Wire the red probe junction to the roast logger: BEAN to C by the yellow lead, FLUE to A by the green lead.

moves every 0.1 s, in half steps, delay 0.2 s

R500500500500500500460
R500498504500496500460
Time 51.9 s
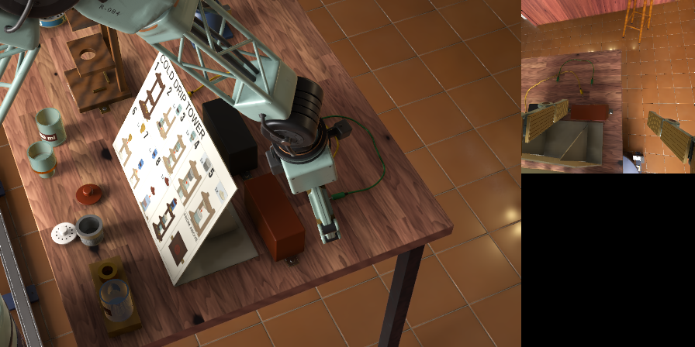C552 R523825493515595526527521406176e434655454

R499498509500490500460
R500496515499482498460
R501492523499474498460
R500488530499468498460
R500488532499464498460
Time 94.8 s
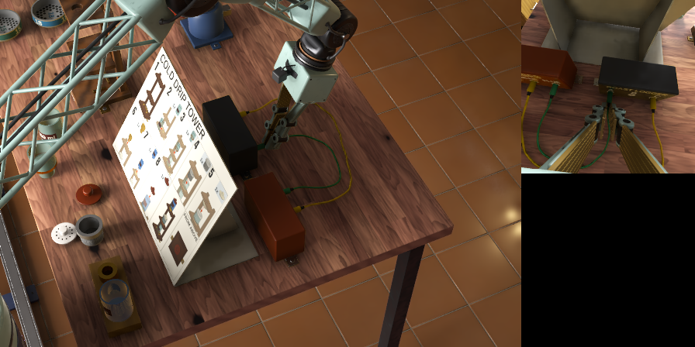C552 R505882574465592485460500592011e467726531

R508436503
R508416503
R516406507
R521414509
R519438509
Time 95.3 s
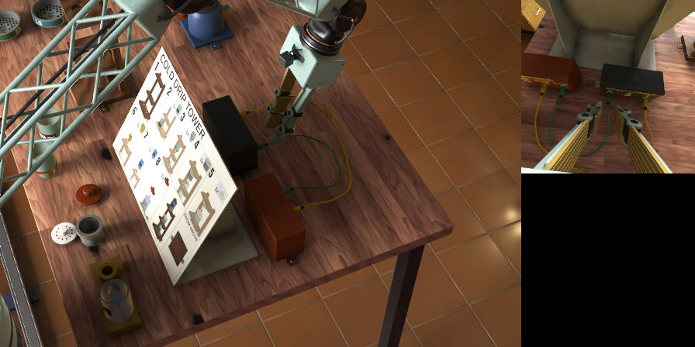C552 R508866575464592485460500592030e464717527

R511458506
R506482504
hold
hold
hold
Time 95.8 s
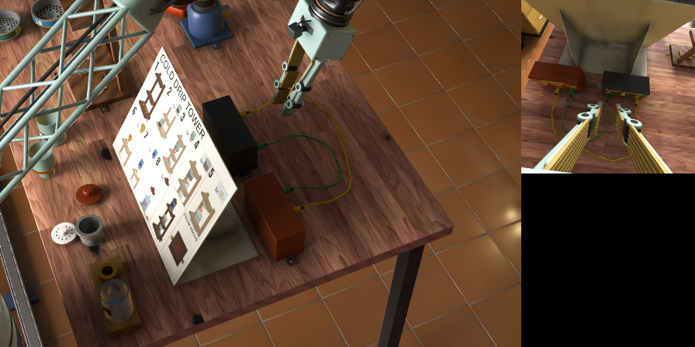C552 R511853577464592485460500592030e463715526

hold
hold
hold
hold
hold
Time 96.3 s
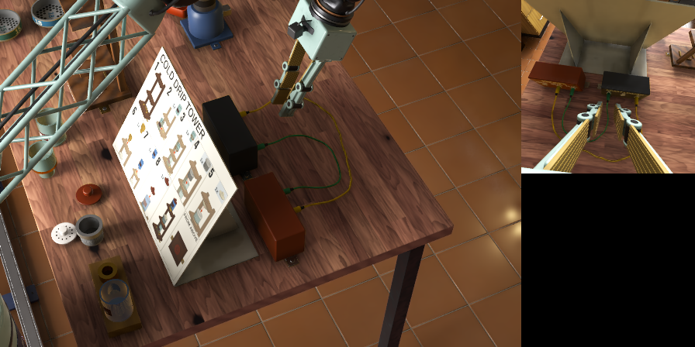C552 R511853577464592484460500592030e464715526

hold
hold
hold
hold
hold
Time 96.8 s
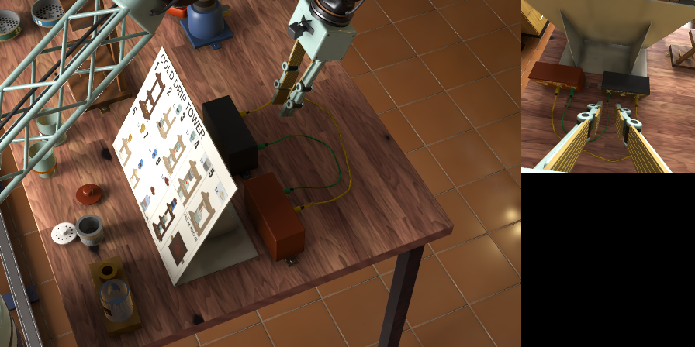C552 R511854577464592484460500592030e464715526

done
